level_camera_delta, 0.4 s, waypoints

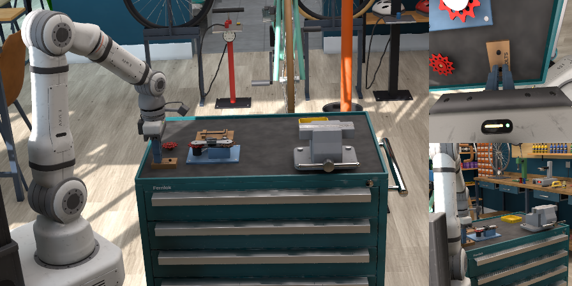R -211 828 1839, 0 100 0, -8 0 -100, 7. Base. Camera 856, -2 40 92, 100 6 0

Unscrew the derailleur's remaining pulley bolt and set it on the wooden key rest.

R500502500500500500525 B500500500
